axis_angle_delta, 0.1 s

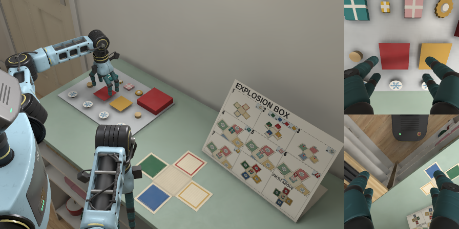R 333 -101 294, 0 0 -100, 0 100 0, 112, tips 19 -66 131, 19 66 131, -19 66 131, -19 -66 131. L 289 644 73, 0 -2 -100, 64 -77 1, 84, tips 19 50 131, 19 -50 131, -19 -50 131, -19 50 131. Base. Camera 366 -683 1121, 11 72 -68, 99 -15 0

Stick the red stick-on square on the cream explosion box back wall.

right position: 0.0 0.0 0.0; rotation: 0.31 0.94 -0.11 0.1
left position: -0.5 1.8 0.0; rotation: 0.99 0.13 0.00 0.9; gripper: 8.4; thumb: 0.0 0.0 0.1; index: 0.0 0.0 0.0; middle: 0.0 0.0 0.0; ring: 0.0 0.0 0.0
